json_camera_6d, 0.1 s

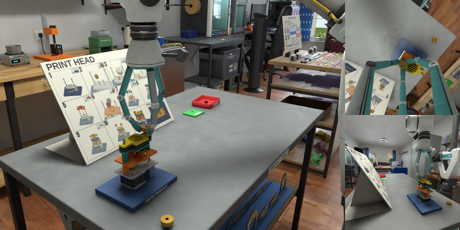R -61 29 708, -1 94 35, -60 28 -75, 19, tips 0 -14 199, 15 9 198, -13 9 199. Base. Camera 415, 0 -94 -34
{"arm": {"position": [-0.061, 0.029, 0.708], "rotation": [0.803, 0.211, -0.557, -0.596, 0.276, -0.754], "gripper": 0.019, "thumb": [0.000, -0.014, 0.199], "index": [0.015, 0.009, 0.198], "middle": [-0.013, 0.009, 0.199]}, "base": [0.000, 0.000, 0.000]}

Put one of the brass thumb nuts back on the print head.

{"arm": {"position": [-0.060, 0.030, 0.708], "rotation": [0.833, 0.196, -0.517, -0.553, 0.286, -0.783], "gripper": 0.004, "thumb": [0.000, -0.011, 0.198], "index": [0.009, 0.006, 0.196], "middle": [-0.008, 0.006, 0.197]}, "base": [0.000, 0.000, 0.000]}
